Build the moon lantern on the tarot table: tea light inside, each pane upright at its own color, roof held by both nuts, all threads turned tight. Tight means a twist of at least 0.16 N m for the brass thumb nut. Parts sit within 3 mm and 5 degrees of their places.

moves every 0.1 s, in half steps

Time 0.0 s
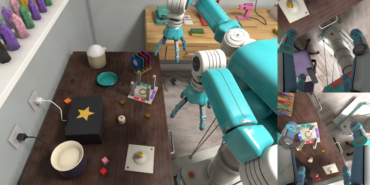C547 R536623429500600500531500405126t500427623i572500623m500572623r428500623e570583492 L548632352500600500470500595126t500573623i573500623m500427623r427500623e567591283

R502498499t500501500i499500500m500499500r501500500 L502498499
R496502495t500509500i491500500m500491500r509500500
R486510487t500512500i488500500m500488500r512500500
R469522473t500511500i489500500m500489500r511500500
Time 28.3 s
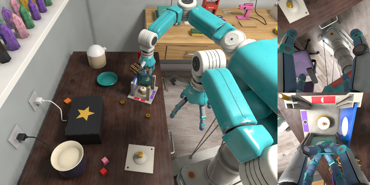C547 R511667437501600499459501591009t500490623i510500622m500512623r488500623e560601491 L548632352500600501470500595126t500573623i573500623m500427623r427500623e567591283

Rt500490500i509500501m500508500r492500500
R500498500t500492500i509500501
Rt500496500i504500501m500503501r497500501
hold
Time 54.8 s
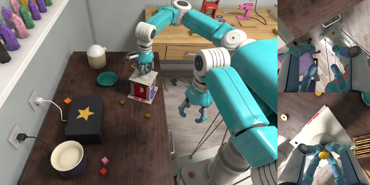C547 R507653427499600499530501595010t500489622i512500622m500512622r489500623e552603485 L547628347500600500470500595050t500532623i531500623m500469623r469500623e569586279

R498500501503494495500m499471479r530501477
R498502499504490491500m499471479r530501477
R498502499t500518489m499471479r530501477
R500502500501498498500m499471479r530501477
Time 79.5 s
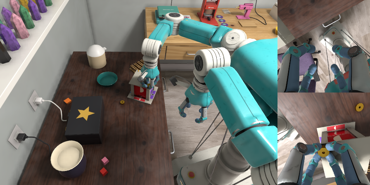C547 R514662412500600500483500599016t500485623i515500623m500514623r485500624e544615478 L547628347500600500470500595050t500532623i531500623m500469623r469500623e569586279

R500496500501612502500
R500496500499612502500
R500496500501614502500
R500496500500614500500
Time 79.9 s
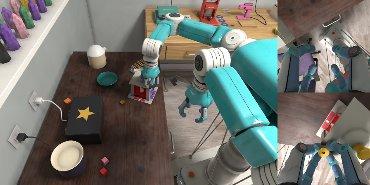C547 R514662412500600500561500580016t500485623i515500623m500515623r485500624e544615478 L547628347500600500470500595050t500532623i531500623m500469623r469500623e569586279

R500496500500614500500
R500496500501612502500
R500496500501612502500
R501496502500612500500
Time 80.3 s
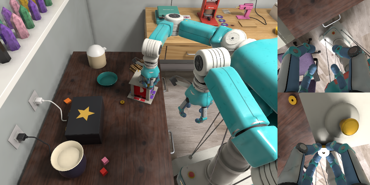C547 R514662412500600500600500509016t500485623i515500623m500515623r485500623e544616478 L547628347500600500470500595050t500532623i531500623m500469623r469500623e569586279

R501496502500612500500
R501496502501612502500
R501496502501612502500
R501496502500612500500
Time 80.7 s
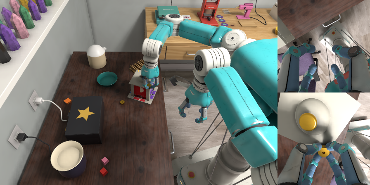C547 R514662412500600500575500433016t500485623i515500623m500515623r485500623e544616478 L547628346500600500470500595050t500532623i531500623m500469623r469500623e569586279

R501496502500612500500t500510495i484500492m500485492r517500491
R501494502500612500500t500503499i494500498m500495498r506500498
R501494502501604502500t500499500i501500500m500501500r499500500
R502494501501572502500t500498500i502500500m500502500r498500500
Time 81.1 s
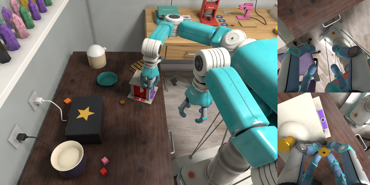C547 R514662412500600500504500400019t500484623i516500624m500516624r484500624e544617478 L547628346500600500470500595050t500532623i531500623m500469623r469500623e569586279

R502492501500528500500t500497499i503500499m500503499r497500499
R501492502500468500500t500496499i503500499m500503499r496500499
R500494500500416500500t500496500i505500500m500504500r495500500
R502498499500390500500i504500500r496500500
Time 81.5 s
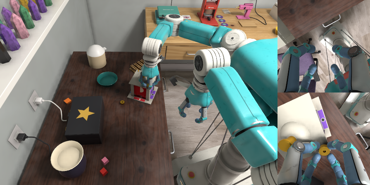C547 R514661412500600500519500402026t500480623i520500623m500520623r480500623e544616478 L547628346500600500470500595050t500532623i531500623m500469623r469500623e569586279

R502498499499386498500i502500500
R502498501500388500500
R502498499500388500500
R502498499500388500500
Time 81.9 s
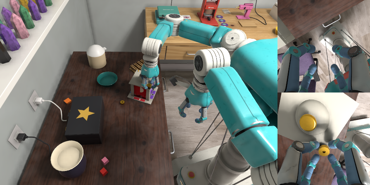C547 R514661412500600500585500448029t500479623i522500623m500521623r478500623e544616478 L547628347500600500470500595050t500532623i531500623m500469623r469500623e569586279

R502496499500388500500
R502496501500388500500
R502498501500388500500
R502498501500388500500
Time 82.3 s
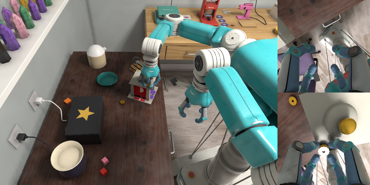C547 R514661412500600500596500528029t500479623i522500623m500521623r478500623e544616478 L547628346500600500470500595050t500532623i531500623m500469623r469500623e569586279

R502498499500388500500
R502498499500388500500
R500498500500388500500
R501496502500388500500
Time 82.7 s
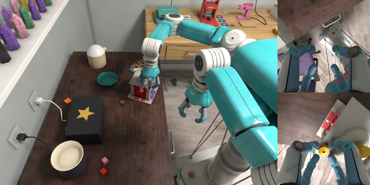C547 R514661412500600500545500589029t500479623i522500623m500521623r478500623e544616478 L547628346500600500470500595050t500532623i531500623m500469623r469500623e569586279

R502496501500386500500
R502496501500386500500
R502498499500388500500
R500498500500388500500
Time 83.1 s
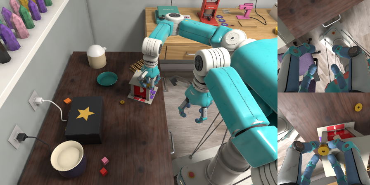C547 R514661412500600500464500593029t500479623i522500623m500521623r478500623e544615478 L547628346500600500470500595050t500532623i531500623m500469623r469500623e569586279

R500498500500388500500
R502496501500388500500
R502496501500388500500
R502496499500386500500
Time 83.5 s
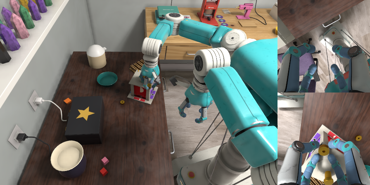C547 R514661412500600500407500537029t500479623i522500623m500521623r478500623e544615478 L547628346500600500470500595050t500532623i531500623m500469623r469500623e569586279

R500498500500386500500
R500498500500388500500
R502498501502394499500
R502498501502416499500
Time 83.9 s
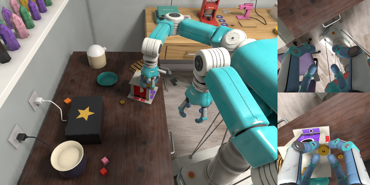C547 R514661412500600500409500458029t500479623i522500623m500521623r478500623e544615478 L547628347500600500470500595050t500532623i531500623m500469623r469500623e569586279

R502498499500446500500
R500498500500474500500
hold
hold
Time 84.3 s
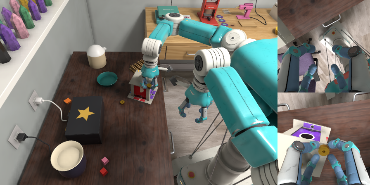C547 R514661412500600500422500437029t500479623i522500623m500521623r478500623e544615478 L547628346500600500470500595050t500532623i531500623m500469623r469500623e569586279

hold
R502500499
Rt500504500i495500500m500496500r505500500e501494502
R502500501498504501500t500505500m500495500
R502498501498514501500t500505500i495500500m500494500r506500500
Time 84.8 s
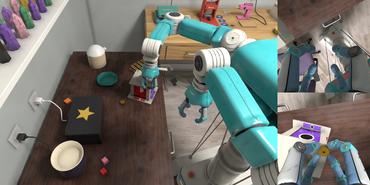C547 R514662412500600500421500439022t500483623i518500623m500518623r482500623e544614478 L547628346500600500470500595050t500532623i531500623m500469623r469500623e569586279

R502498501500550500500t500505500i494500500m500494500r506500500
R502496499500586500500t500501500i499500500m500497500r506500500
R502498499500604500500t500504498i492500496m500492496r507500496
R502498499500608500500t500515492i478500487m500478487r521500487
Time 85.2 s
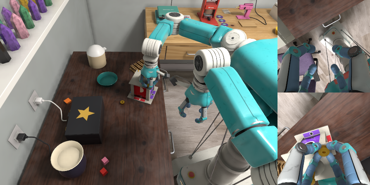C547 R514662412500600500400500497019t500484623i516500623m500516624r485500624e544614478 L547628347500600500470500595050t500532623i531500623m500469623r469500623e569586279

R500498500500606500500t500523485i467500476m500467476r532500476
R500496500501602502500t500525483i465500473m500465473r534500473
R502496499501578502500i467500474
R500494500500552500500m500467474
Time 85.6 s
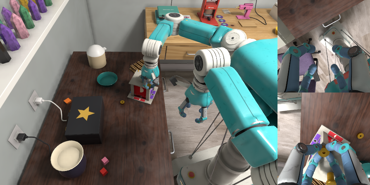C547 R514662412500600500418500558015t500486622i515500622m500514623r486500622e544615478 L547628347500600500470500595050t500532623i531500623m500469623r469500623e569586279

R500494500498540501500t500523484
R500494500501536502500
R502494501501534502500
R502494501500540500500
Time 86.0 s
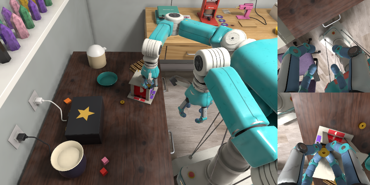C547 R514662412500600500437500577015t500486622i515500622m500514623r486500622e544615478 L547628346500600500470500595050t500532623i531500623m500469623r469500623e569586279

R501494502500566500500
R501494502500592500500
R502494501500604500500
R502494501500602500500
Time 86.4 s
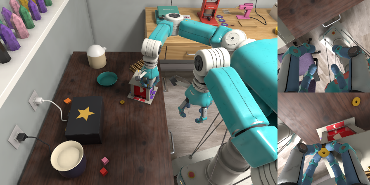C547 R514662412501600500498500600015t500486622i515500622m500514623r486500622e544615478 L547628346500600500470500595050t500532623i531500623m500469623r469500623e569586279

R502494501501578502500
R502494501501552502500
R502494501500538500500
R501494502500536500500
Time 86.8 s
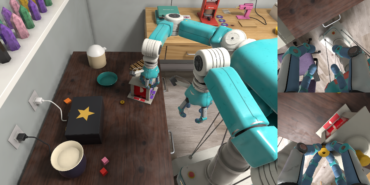C547 R514662412500600500536500593015t500486622i515500622m500514623r486500622e544616478 L547628346500600500470500595050t500532623i531500623m500469623r469500623e569586279

R501494502500536500500
R502494501500540500500
R502494501501564502500
R502494501501590502500
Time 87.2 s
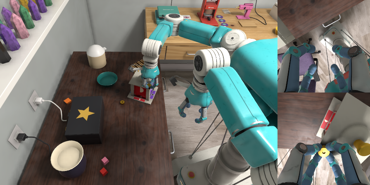C547 R514662412500600500570500571015t500486622i515500622m500514623r486500622e544616478 L547628346500600500470500595050t500532623i531500623m500469623r469500623e569586279

R502494501500606500500
R501494502500608500500
R501494502500608500500
R502494501501602502500
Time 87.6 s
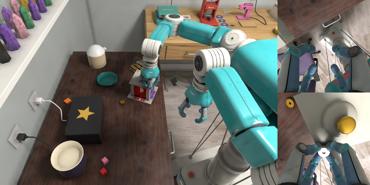C547 R514662412500600500600500501015t500486622i514500622m500514623r486500622e544616478 L547628346500600500470500595050t500532623i531500623m500469623r469500623e569586279

R502494501501566502500
hold
hold
hold
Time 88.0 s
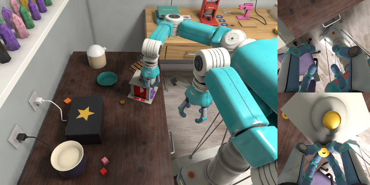C547 R514662412500600500598500482015t500486622i515500622m500514623r486500622e544617478 L547628346500600500470500595050t500532623i531500623m500469623r469500623e569586279

R502494499500526500500
R502494499500554500500
R502494499500566500500
R502494499500566500500
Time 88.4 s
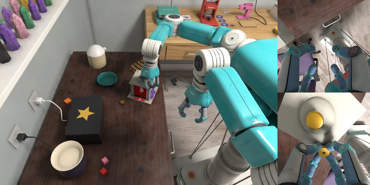C547 R514662412500600500585500447015t500486622i515500622m500514623r486500622e544617478 L547628347500600500470500595050t500532623i531500623m500469623r469500623e569586279

R502494499500564500500
R502494499501566502500
R502494499501566502500
R502494499500566500500
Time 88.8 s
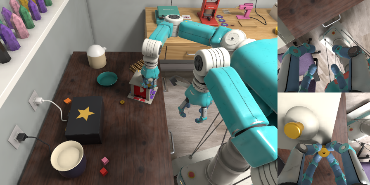C547 R514662412500600500551500414015t500486622i515500622m500514623r486500622e544617477 L547628347500600500470500595050t500532623i531500623m500469623r469500623e569586279

R502494499498564501500
R502494499500566500500
R502494499500566500500
R502494499500560500500
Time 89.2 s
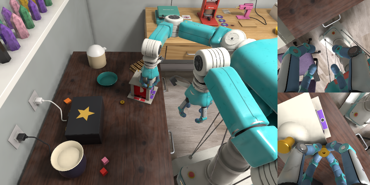C547 R514662412500600500505500400015t500486622i515500622m500514623r486500622e544618477 L547628347500600500470500595050t500532623i531500623m500469623r469500623e569586279

R502494499501538502500
R502494499501514502500
R502494499500502500500
hold
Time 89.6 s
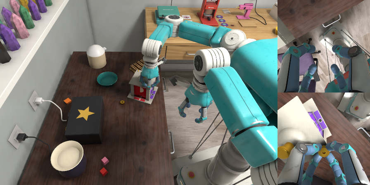C547 R514662412500600500493500400015t500486622i515500622m500514623r486500622e544618478 L547628347500600500470500595050t500532623i531500623m500469623r469500623e569586279

Rt500518489i474499483m500473482r526499482
Rt500507496i490500495m500490495r510500495
Rt500499500i501500500m500501500r499500500
Rt500498500i502500500m500502500r498500500
Rt500497500i502500500m500503500r497500500
Rt500497499i503500499m500503499r497500499
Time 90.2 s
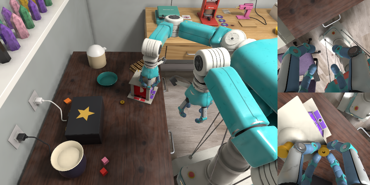C547 R514662412500600500493500400022t500482623i518500623m500517623r483500623e544618477 L547628346500600500470500595050t500532623i531500623m500469623r469500623e569586279

Rm500503500
Rt500498500i503500500m500503500r497500500
R502498501500502500500r497500501
R502496501500506500500t500498501m500502500
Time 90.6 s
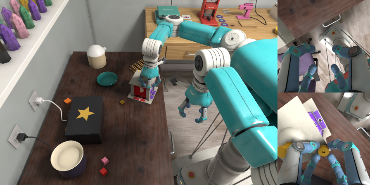C547 R514662412500600500492500400027t500480622i521500623m500520623r480500623e544618477 L547628346500600500470500595050t500532623i531500623m500469623r469500623e569586279

R501492502500502500500
R500494500500464500500i501500500r499500500
R502496499500420500500
R502498499500396500500
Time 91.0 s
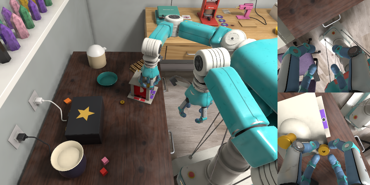C547 R514661412500600500529500404030t500479623i521500623m500521623r479500623e544617477 L547628346500600500470500595050t500532623i531500623m500469623r469500623e569586279

R502496501500390500500
R502496501500392500500
R502496499500392500500
R502498499500390500500
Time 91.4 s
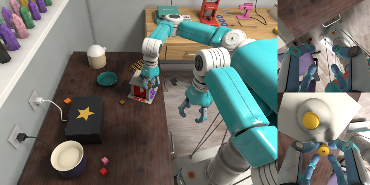C547 R514661412500600500589500454030t500479623i521500623m500521623r479500623e544617478 L547628346500600500470500595050t500532623i531500623m500469623r469500623e569586279

R500498500500392500500
R501498502500392500500
R502496499500392500500
R502496499500390500500
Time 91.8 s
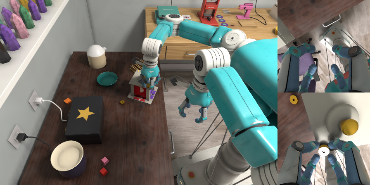C547 R514661412500600500595500531030t500479623i522500623m500521623r479500623e544616478 L547628347500600500470500595050t500532623i531500623m500469623r469500623e569586279

R502498499500390500500
R502498501500392500500
R502498501500390500500
R502496501500392500500
